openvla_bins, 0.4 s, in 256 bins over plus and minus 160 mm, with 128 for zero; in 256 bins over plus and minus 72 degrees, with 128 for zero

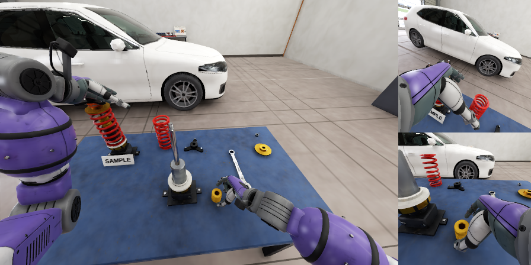R 77 238 518, -55 61 58, 8 -65 76, 42, tips 15 8 125, 15 86 126, 6 43 74, -10 41 66. L -260 -107 428, 50 21 84, 70 46 -54, 96, tips 15 12 123, 21 -106 124, 4 -106 125, -13 -107 122. Base. Camera 1265, 0 -76 -65

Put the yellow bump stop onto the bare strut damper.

127 134 133 128 128 128 110 128 128 128 128 127 128 128 128 128 128 128 128 128 128 128 128 128 128 255 128 128 128 128 128 128 128 128 128 128 128 128 128 128 128
